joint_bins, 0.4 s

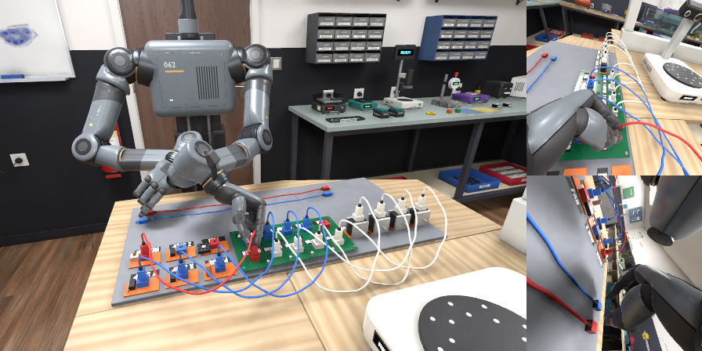R joints 23 29 -67 110 -33 -113 55, 464 -147 49, 14 -69 -71, 96 -9 28, 10, tips 16 28 124, 25 65 125, 6 44 75, -13 40 66. L joints 36 0 -33 69 -25 -99 161, 670 112 61, 72 3 -69, 28 -93 24, 0, tips 16 -36 124, 24 -50 125, 6 -44 66, -13 -40 59. Torso joints 689. Base. Camera 1190 36 444, -90 17 -41, 19 98 -1

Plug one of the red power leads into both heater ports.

129 127 129 126 129 129 128 28 128 128 128 128 128 128 128 128 128 128 128 128 128 128 128 119 129 136 132 0 128 128 128 128 128 128 128 127 127 128 127 127 128 128 128 128
